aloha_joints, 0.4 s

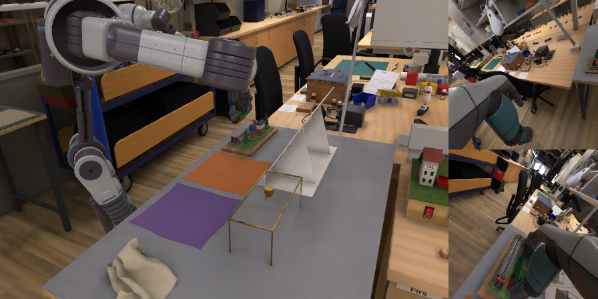R joints 87 60 -99 126 51 -49 44, 542 -137 1013, -1 0 -100, 81 58 0, 92, tips 22 2 153, 34 115 155, 9 115 155. L joints 77 88 -74 130 60 -61 49, 523 404 1127, 0 0 -100, -100 0 0, 35, tips 21 -20 153, 21 -96 155, 9 -54 93. Torso joints 568. Base. Camera -98 -1350 1506, 38 82 -44, 90 -44 -3
[1.339, 1.540, -1.290, 2.265, 1.042, -1.068, 0.860, 0.29, 0.021, -0.020, 0.153, 0.021, -0.096, 0.155, 0.009, -0.054, 0.093, 1.518, 1.053, -1.727, 2.207, 0.885, -0.862, 0.764, 0.77, 0.022, 0.002, 0.153, 0.034, 0.115, 0.155, 0.009, 0.115, 0.155, 0.568, 0.000, 0.000, 0.000]

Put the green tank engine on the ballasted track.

[1.338, 1.541, -1.291, 2.265, 1.042, -1.065, 0.860, 0.29, 0.021, -0.020, 0.153, 0.022, -0.096, 0.155, 0.009, -0.055, 0.092, 1.471, 0.902, -1.709, 2.066, 0.849, -0.855, 0.792, 0.65, 0.022, 0.011, 0.154, 0.034, 0.111, 0.156, 0.009, 0.110, 0.154, 0.569, 0.000, 0.000, 0.000]
